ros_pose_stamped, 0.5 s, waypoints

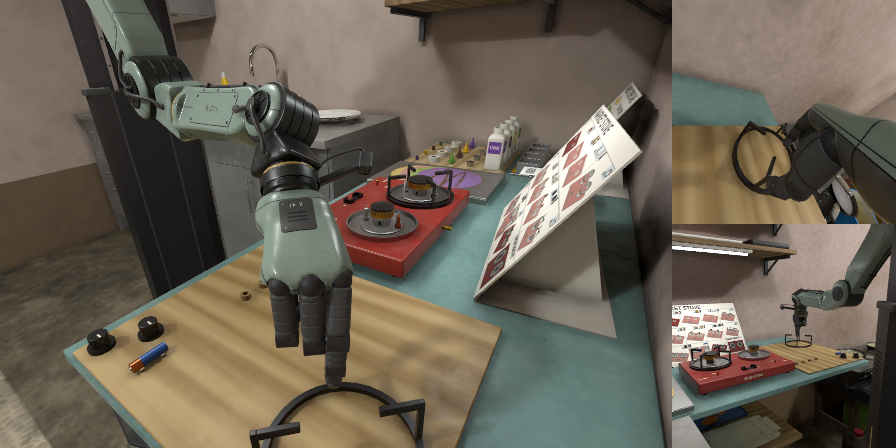R 735 309 102, 15 -1 -99, 98 -9 15, 37, tips 19 17 148, 19 94 150, 8 52 89, -13 48 80. Base. Camera 1005 258 373, -88 21 -43, 26 97 -4
pose: {position: {x: 0.7346, y: 0.3086, z: 0.1021}, orientation: {x: 0.735, y: 0.674, z: 0.051, w: 0.056}}
gripper: {position: 0.0367}
thumb: {thumb_x: 0.0194, thumb_y: 0.0175, thumb_z: 0.1484}
index: {index_x: 0.0193, index_y: 0.0943, index_z: 0.1501}
middle: {middle_x: 0.0081, middle_y: 0.0522, middle_z: 0.0894}
ring: {ring_x: -0.0133, ring_y: 0.0482, ring_z: 0.0798}
base: {forward: 0.0000, left: 0.0000, turn_left: 0.000}

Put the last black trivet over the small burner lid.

pose: {position: {x: 0.7335, y: 0.3081, z: 0.0706}, orientation: {x: 0.735, y: 0.674, z: 0.051, w: 0.056}}
gripper: {position: 0.0370}
thumb: {thumb_x: 0.0195, thumb_y: 0.0172, thumb_z: 0.1484}
index: {index_x: 0.0192, index_y: 0.0945, index_z: 0.1501}
middle: {middle_x: 0.0081, middle_y: 0.0522, middle_z: 0.0895}
ring: {ring_x: -0.0134, ring_y: 0.0481, ring_z: 0.0791}
base: {forward: -0.0001, left: 0.0000, turn_left: 0.000}
